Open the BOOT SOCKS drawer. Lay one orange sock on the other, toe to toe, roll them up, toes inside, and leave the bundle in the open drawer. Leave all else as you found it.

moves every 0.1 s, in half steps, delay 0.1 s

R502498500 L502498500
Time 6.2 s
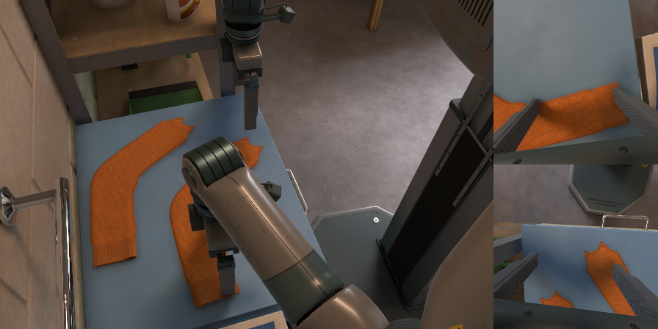C552 R500661419500600500518500402128e517619498 L489681339500600500518500402128e543616273

L502472500
L502430500
L500418500
L500440500
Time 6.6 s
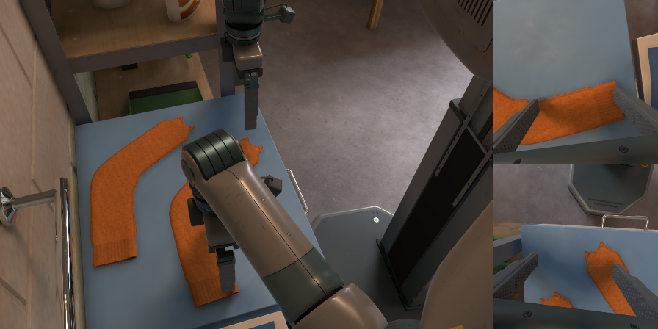C552 R500661419500600500518500402128e517619498 L489673339500600500518500402128e541614272

hold
hold
hold
L502498500
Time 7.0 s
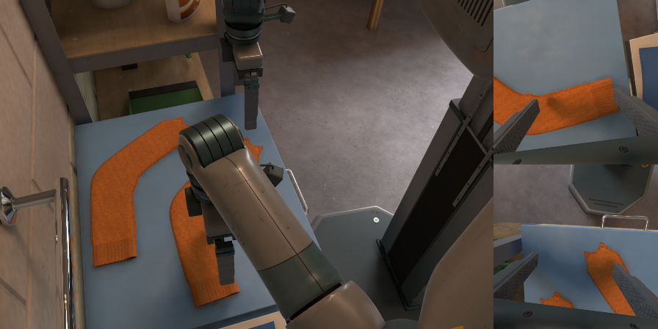C552 R500661419500600500518500402128e517619498 L489669339500600500518500402128e540613272

hold
hold
L502498500
L504498500
hold
hold
L502498500
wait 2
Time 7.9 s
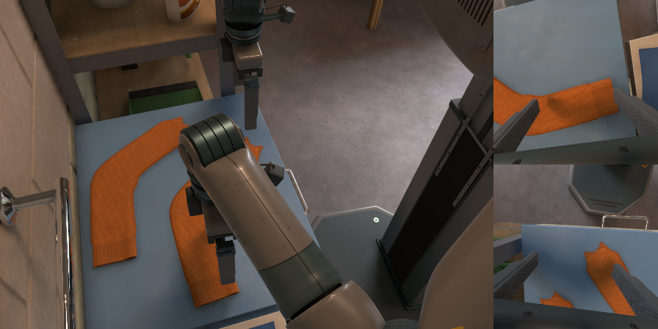C552 R500661419500600500518500402128e517619498 L490669339500600500518500402128e540613272

B500501499
B497506493
B493516483
R504498498 B488527472
B484537462
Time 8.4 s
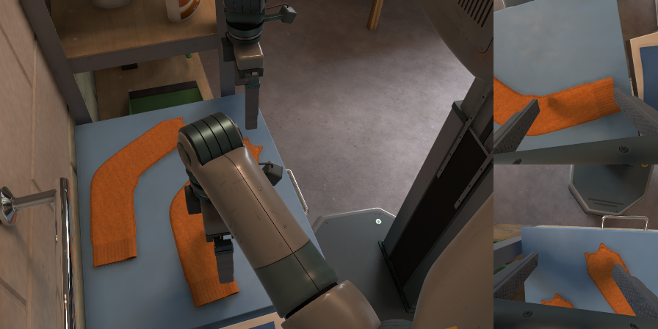C552 R503661420501600500515500401128e525619497 L490669340501600500514500401128e538613269

B481546453
B478553445
B477558439
B476561436
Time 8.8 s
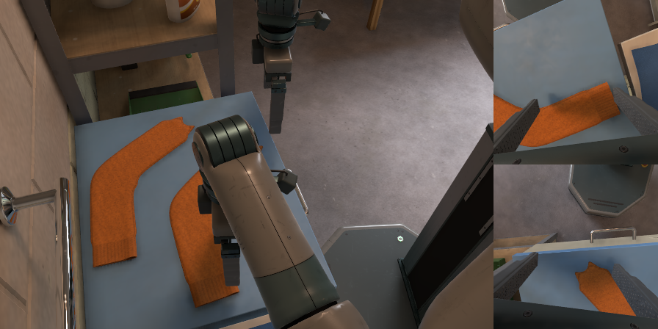C552 R520661415500600500500500400128e555619488 L495669338500600500500500400128e532613261

B476562435
B476560436
B477558439
B479553445
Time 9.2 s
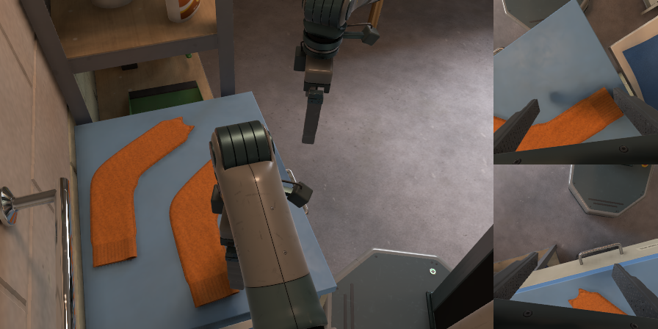C552 R540661407500600500481500402128e588619472 L501669336500600500481500402128e522613254

B481546452
B484537460
B488527470
B493517482
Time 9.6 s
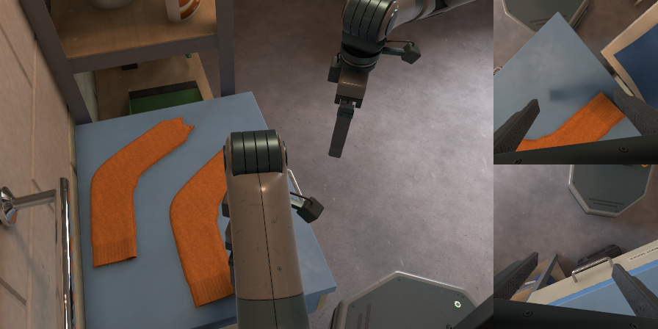C552 R552661398500600500468500405128e607619459 L504669333500600500467500405128e515613250

hold
hold
hold
hold
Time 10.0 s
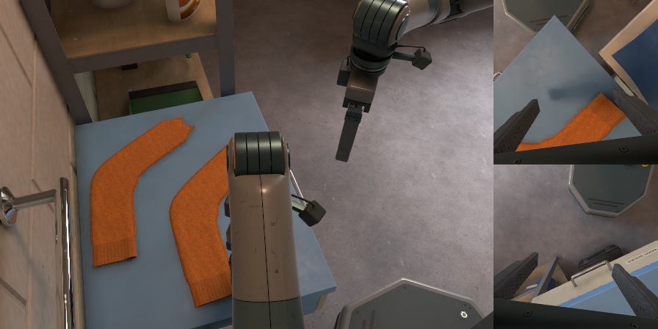C552 R554661398500600500466500406128e608619458 L504669334500600500466500406128e514613250

hold
hold
hold
hold
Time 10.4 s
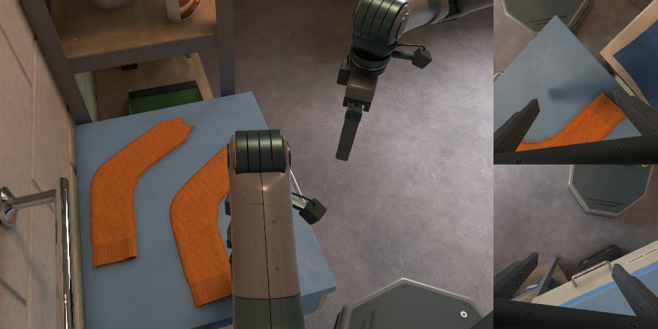C552 R554661398500600500466500406128e608619457 L504669333500600500466500406128e514613250

hold
hold
hold
R499502498500504500477
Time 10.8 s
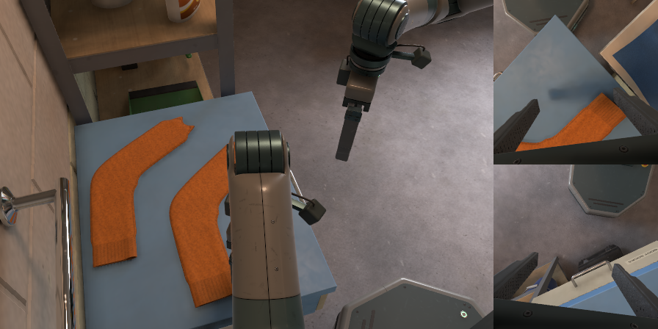C552 R554661398500600500466500406128e608619457 L504669333500600500466500406128e514613250

R486518493496524506500e503490512
R471540489490550511475e510484517
R454560486484578518500e527504506
R442572484481594522477
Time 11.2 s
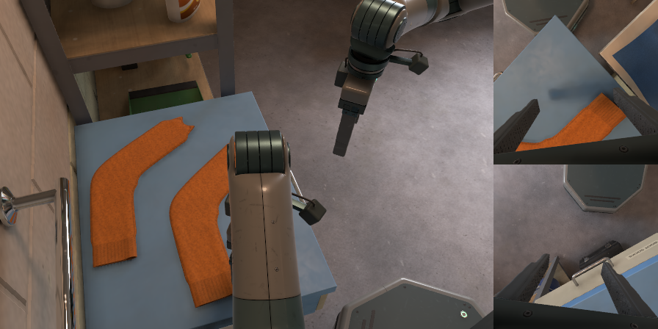C552 R551665397497600497451496413082e610618459 L504669333500600500466500406128e514613250

R439582482479600522500
R437586482481598522477
R442588484485582520500
R448588486490562516500
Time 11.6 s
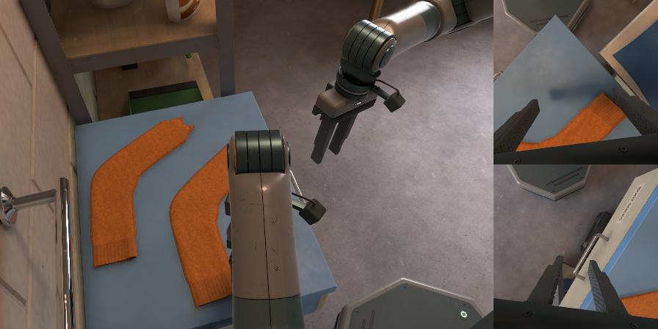C552 R541679394482598492414481453036e618628452 L504669333500600500466500406128e514613250

R457592488494536511500e522546446
R465596490496518506500e512536453
R472598491
R477596493
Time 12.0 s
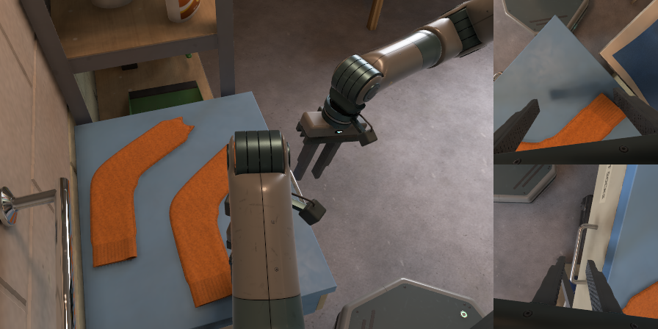C552 R533694392476597493407475473036e620634444 L504669333500600500466500406128e514613250

R482582495
R489562494501500502464
R494536496
hold
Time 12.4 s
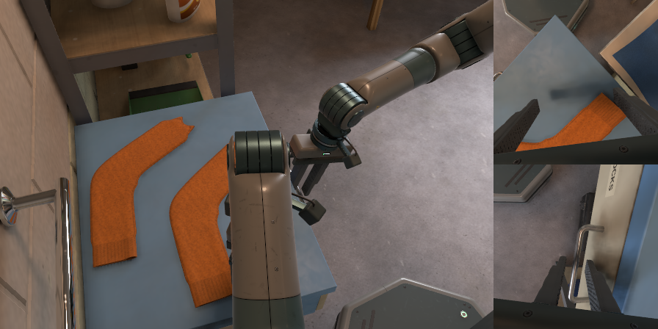C552 R530707391476597493407475473010e619636440 L504669333500600500466500406128e514613250

hold
hold
hold
hold
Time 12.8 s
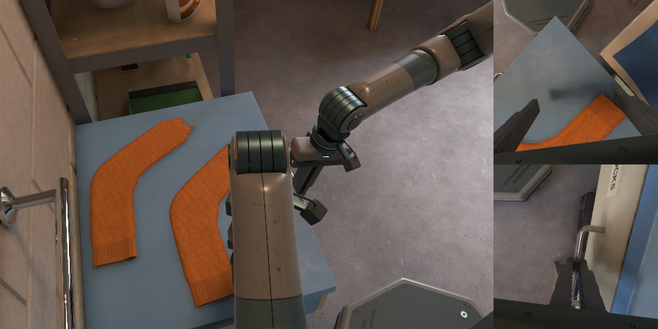C552 R530707391475597493407474473010e619636440 L505669333500600500466500406128e514613250

hold
R529512507501500497500
R562512516
R600512527501500493500
R625512534502500490500e589484537
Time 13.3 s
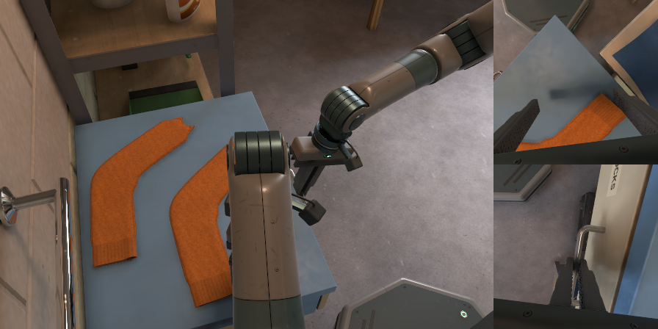C552 R534707392475596493407474473010e625635443 L504669333500600500466500406128e514613250

R640512538503500488500
R647512539503500488500
R648512541503500488500
R648512541503500488500
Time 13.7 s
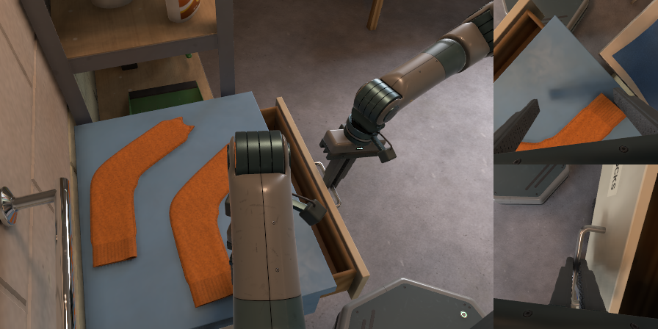C552 R556707398479598494406478473010e642631451 L504669333500600500466500406128e514613250

R641512539503500488500
R634512538
R616512533502500490500
R596510529502500490500
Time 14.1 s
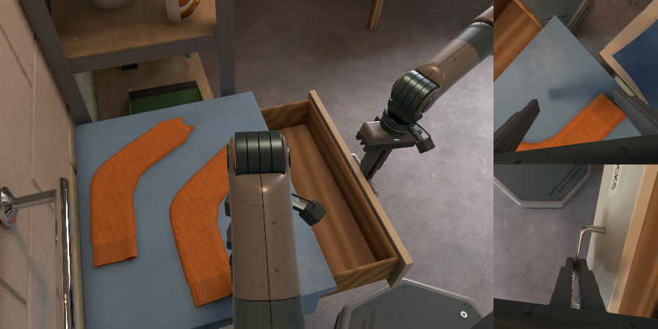C552 R577707404483598495406482473010e656622458 L504669333500600500466500406128e514613250

R564510519
R536510512
hold
hold
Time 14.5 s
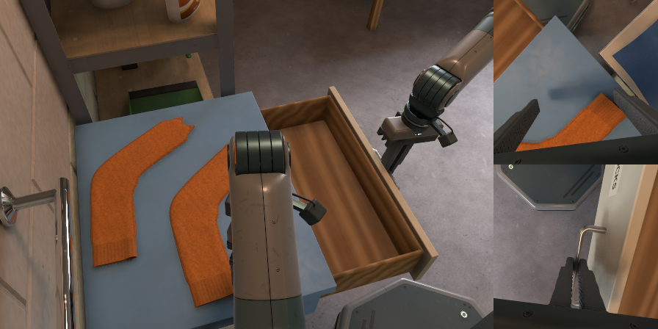C552 R586707407485599496405485472010e660618460 L504669333500600500466500406128e514613250

hold
hold
R507510506501500497522 L458498510501490508483
R507508506 L411498521500478515467
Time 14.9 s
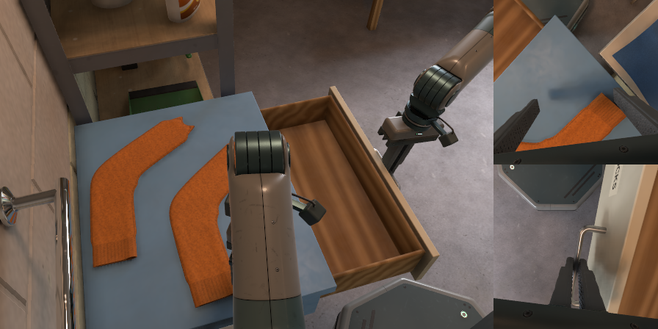C552 R587708407486599496405486472030e661618460 L503669334499600500467500406112e514612250

R503484501 L358498531502466523500
R502454499 L331498535502458528483
R501420497 L311496537503454531500
R501396497 L304496538502452534484e472472579
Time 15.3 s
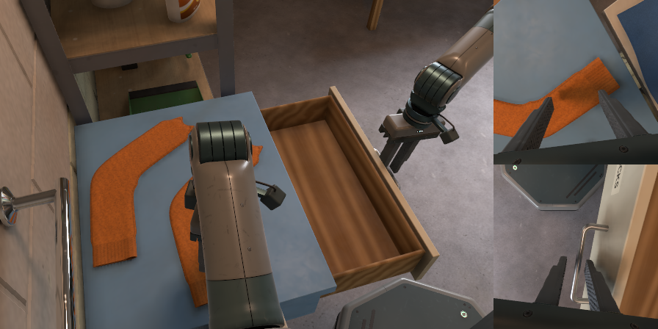C552 R587703408487599496405486472032e661617462 L478669339486599499488497401078e511610259

R502384499 L306494537503452536500e472468589
R497388499500500500503 L316494535502454534483e477468594
R483402501502498499500 L340494531502460530500e482470592
R461416500504494500503 L370494524503468525500
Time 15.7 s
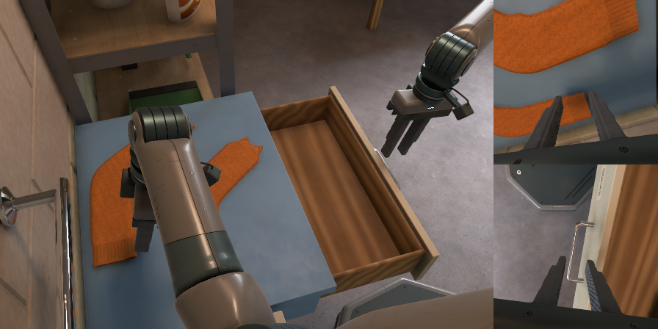C552 R586685408486599496405486472035e658612467 L447669345470595493515498401045e506605274

R423426504506490499500 L416494514502480519500
R386430505509484500500 L456496505
R348436507512480501500
R322440510513476501505e322532471
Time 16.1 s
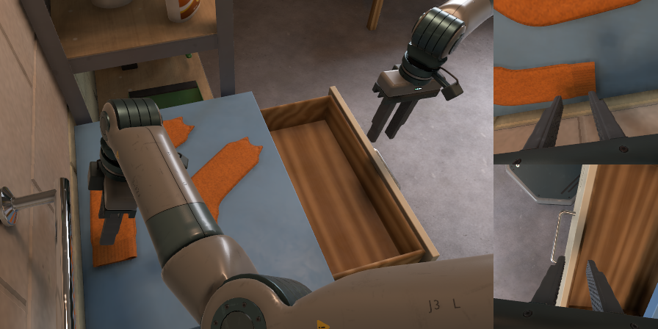C552 R570673409486599500407487464037e641616466 L436669347464593491523500403045e505602280

R305446511513474501500e310520463
R297452513515474500503e310504459
R301462511514474502500
R307472510514476502500e330460469
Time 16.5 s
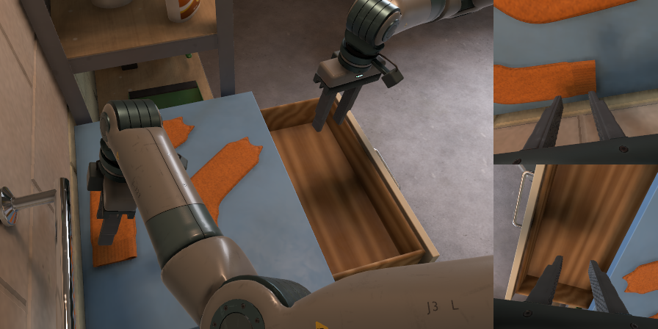C552 R537666411486599505414491450045e610618460 L436669347463593491523500403045e505602280

R316484511514478502500e346450471
R321494513512480503500e357452461
R319502512512480503500e369460447
R317510513511480504500e372462435
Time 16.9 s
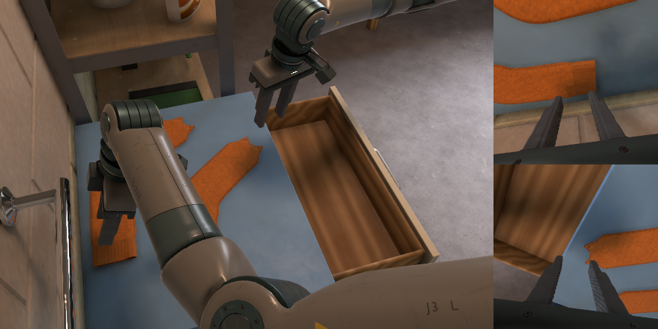C552 R506664412485598510421494439045e586610453 L436669347463593491523500403045e505602280

R315512513512480503500e373460423
R320516514511480504500e375456414
R328516512511480504500e382454404
R341516513511482504500
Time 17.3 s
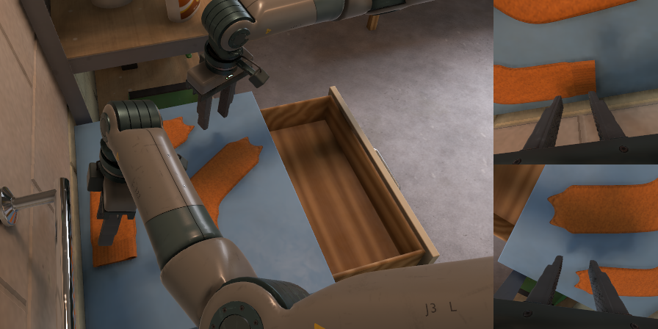C552 R476667414484598514428498430045e565603439 L436669347463593491523500403045e505603280

R364514511511486504500
R390512510509488505500
R431506507
R467504504
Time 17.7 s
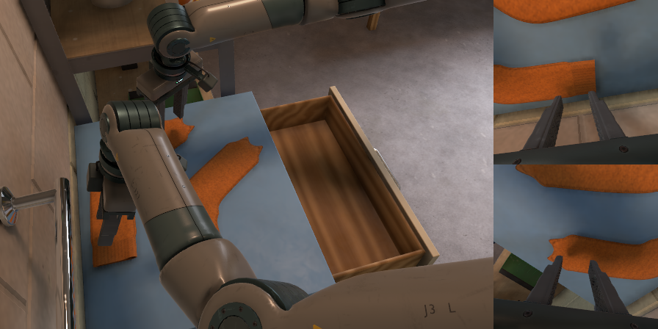C552 R455668415482597517434500425045e551594424 L436669347463593491523500403045e505603280

hold
R502502504
hold
hold
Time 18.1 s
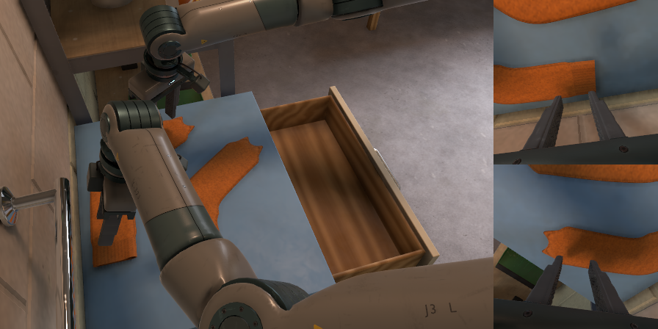C552 R454669415481597517434500425045e550594423 L436669347463593491523500403045e505603280

hold
hold
R506496499
hold
hold
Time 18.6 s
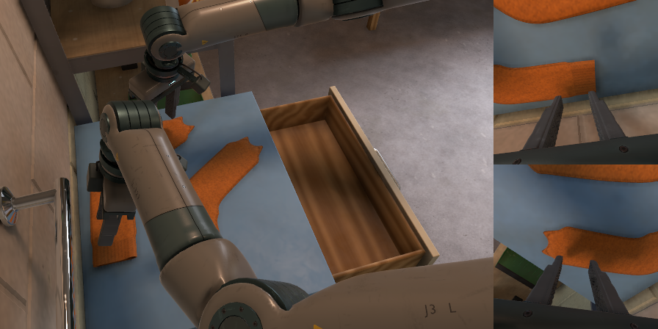C552 R454669415480597517434500425045e550594424 L436669347463593491523500403045e505603280

hold
hold
R503514501 L502514504
R503530503500502500500 L501530506
R504548505 L502546510500502500500
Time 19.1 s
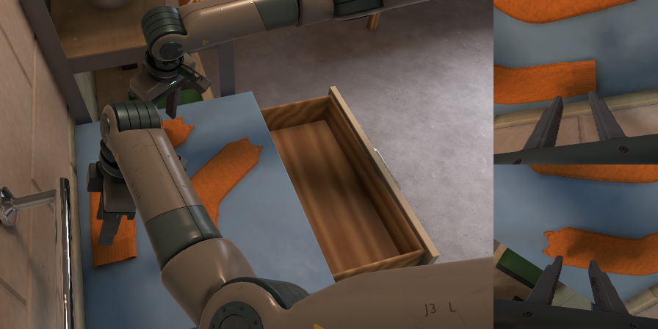C552 R454671416481597517434500425045e550595423 L436671347464593491523500403045e506603281

R504554505500504500500 L502552510
R503554503 L501550508
R505544502 L501544508500502500500
R505528502 L502528505
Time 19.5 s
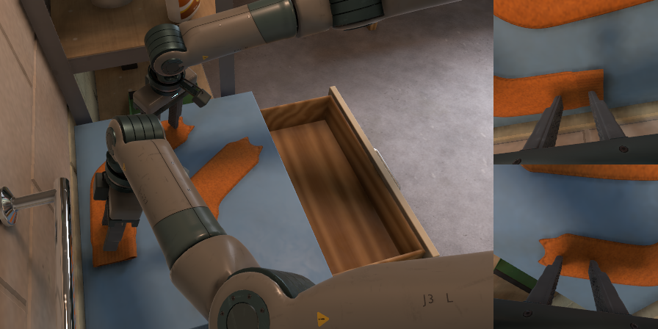C552 R454680416481597517432500426045e550597419 L435680349464593491523500403045e508606284

hold
hold
hold
R498508495500502500490 L500506511500502500490
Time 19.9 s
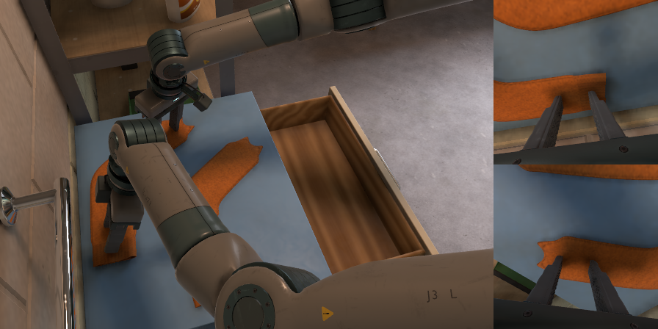C552 R454680416481596518432500426045e550597418 L435680349463593492522500402045e508606285

R490506487500502500490 L498504521500502500490
R485506481500502500490 L498504525500502500490
R484504479 L496502526500500500490
L498502516500500500490
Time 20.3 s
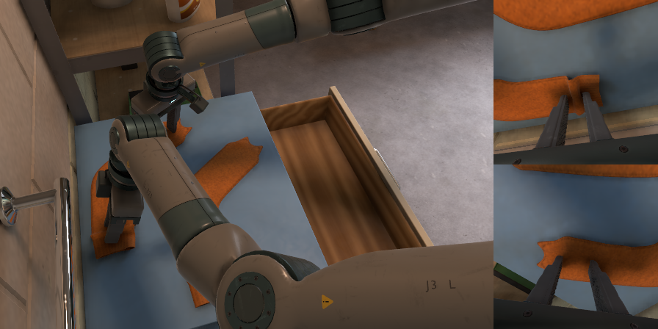C552 R452680414481597518432500427040e547596414 L435680353463593492521500402025e508605289

R499504492500500500490 L500502509500500500490
R503504497500500500490 L501502502500500500492
R504504498500500500490 L503502501502500499492
R504504498500500500490
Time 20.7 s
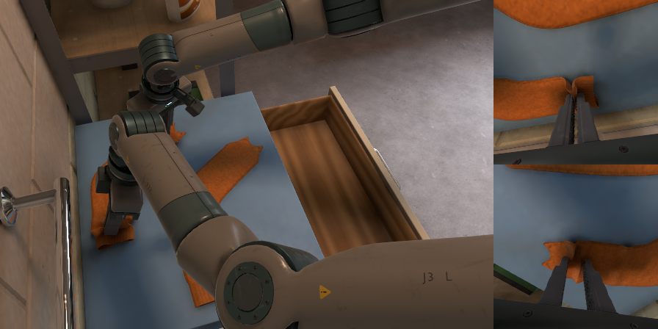C552 R451680413481596518432500427021e546595412 L434680354463593492521500402005e508605291

R504504498500500500490
R505504498500500500492
R506504499500500500495
hold
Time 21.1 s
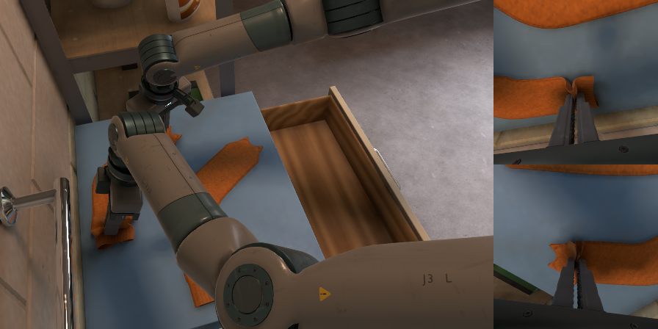C552 R451680413481596518432500427005e546595412 L434680354463593492521501402005e508605290

hold
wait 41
R506500499 L502498499
R504474500 L502472499
R504442498 L503440501
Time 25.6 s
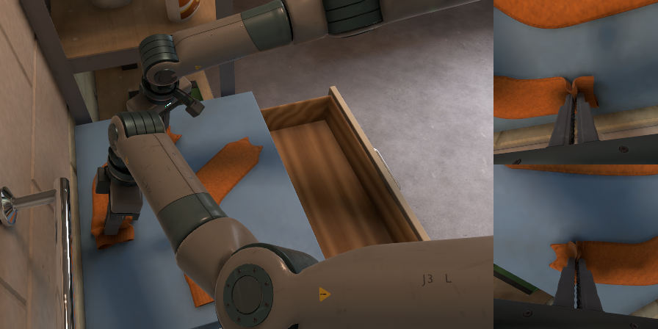C552 R451680413480596518432500427004e547595413 L434680354463593492521500402005e508605290

R502408499e497476528 L501406502500500500495e475464489
R504394498 L503394501e472456491
R505418498 L504420500
L504456498
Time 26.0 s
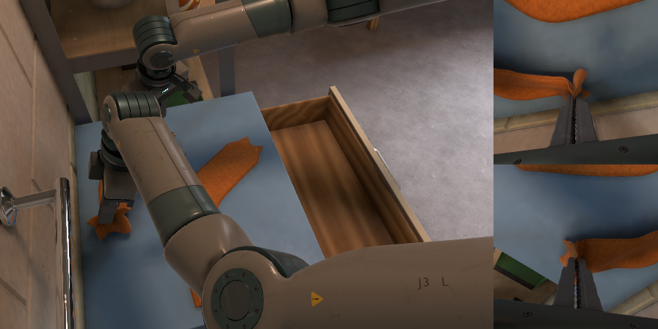C552 R451667413480596518432500427004e547592420 L434666354463593492521501402003e504599286

hold
hold
hold
hold
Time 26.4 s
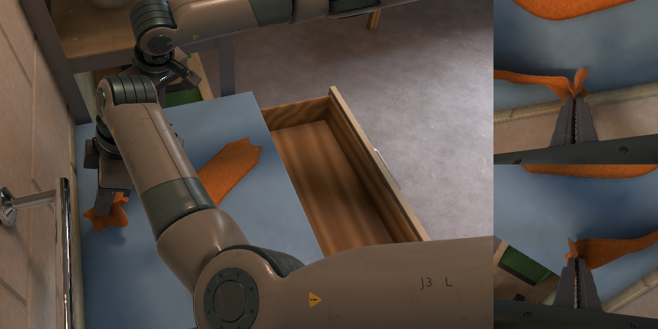C552 R451664413481597518432500427004e547591420 L434664354464593492521500402003e504599286

R504496498
hold
hold
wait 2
R539494489498498496500 L537490490500496500500
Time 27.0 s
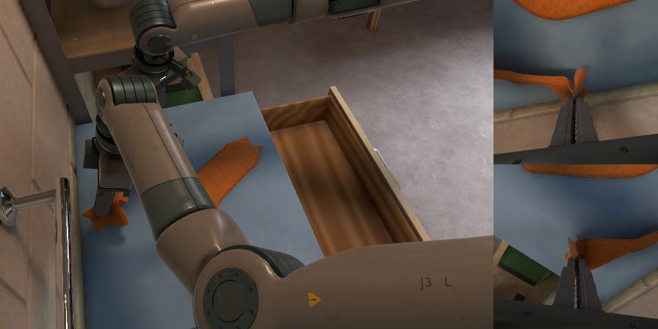C552 R451664413481596518432500427004e547591420 L434663354463593492521500402003e504599286

R578490478496496495500 L574482480501494497500
R616490470493492494500 L609478468500490496500
R635490463492492493500e572550577 L628480462501488493500
R647498462491490489500e576550571 L637490462500486491500e521540449
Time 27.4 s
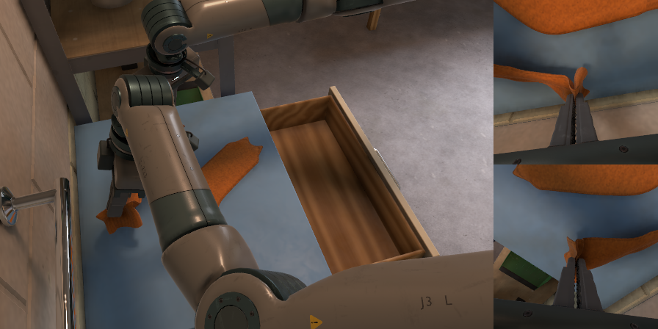C552 R463663409482597515434500425004e556597432 L446661351464593492524501403003e506604278

R650510463491492489500e577550559 L638502462500486491500e525542454
R639522463492492488500e572546548 L630514461500488491500e528542459
R618530464493494490500e560542530 L614520461501490493500
R578536463 L588522458
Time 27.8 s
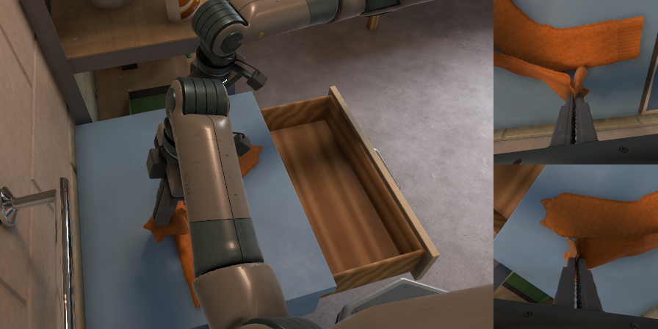C552 R486664404486599511437500422004e569605441 L468661345469595491531501405003e511611269

R539542460 L564524453
R509546461 L545528449
R494550463 L535530451
R491548471 L526532460
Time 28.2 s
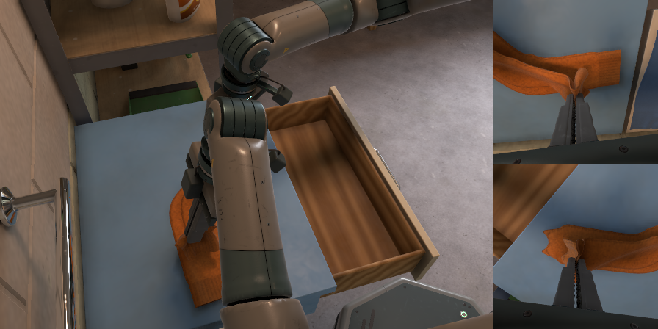C552 R492672398489599509438500421004e570610438 L478666338470595490533501406003e515616261

R492542477 L521536473
R498532490 L514544487497498499500
R504524498 L508550503
R508518507 L504552514
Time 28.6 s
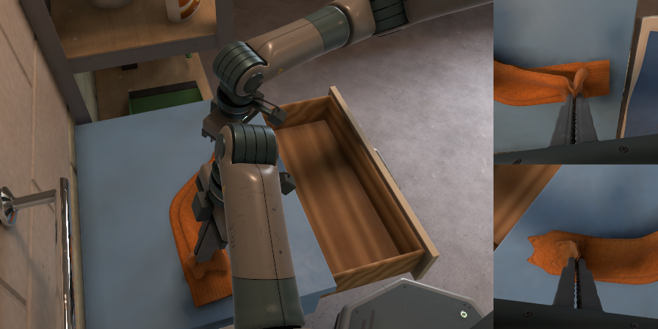C552 R491679394489599509438501422004e570612435 L481672334471595490533500406003e518619259

R509512509 L502548519
R508506507 L501534513
hold
hold
